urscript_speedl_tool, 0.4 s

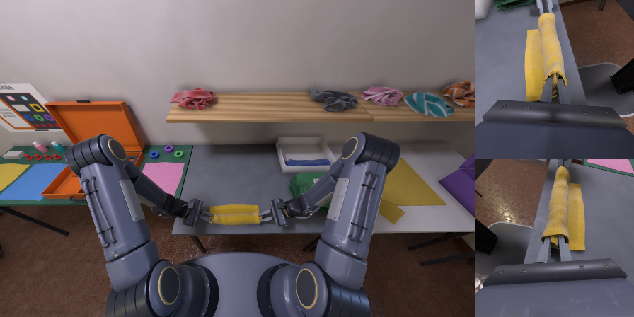R 110 739 290, -77 64 0, -17 -20 96, 16. L -122 739 290, 77 64 0, -17 20 -97, 9. Base. Head 0 48. Camera 775, 0 74 67, 100 0 0

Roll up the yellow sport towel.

speedl(in_tool([-0.019, -0.005, -0.072, 0.00, -0.01, 0.00]), a=5) # right
rq_move(178) # right
speedl(in_tool([0.000, 0.000, 0.000, 0.00, 0.00, 0.00]), a=5) # left
rq_move(245) # left
set_base([0.000, 0.000, 0.000])
set_head([0.00, 0.00])
